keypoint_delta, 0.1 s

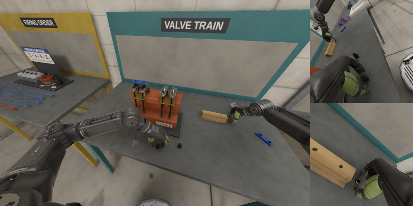R 499 513 448, 0 100 -1, 30 1 95, 23, tips 15 21 124, 15 72 125, 7 44 74, -10 40 66, -21 39 60. L 13 501 265, -1 100 0, -100 -1 0, 35, tips 15 -21 125, 23 -71 126, 6 -72 126, -10 -40 66, -22 -39 59. Base. Camera 533, 0 64 77, 100 0 0

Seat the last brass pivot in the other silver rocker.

R500507500501499505498499495t499503500i499497500m500500500r500500500l500500500 L501509500509500500490500500t500495500i500506500m500506500r500500500l500500501 B500500500
